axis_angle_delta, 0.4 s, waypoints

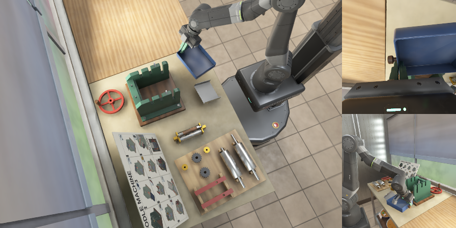R 448 -276 90, 44 5 -90, -25 97 -7, 3. Base. Camera 729 362 1144, -9 -30 -95, -93 37 -3

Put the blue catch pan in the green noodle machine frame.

position: 0.4 0.7 4.0; rotation: -0.34 0.13 0.93 17.5; gripper: 0.0
base: 0.0 0.0 0.0
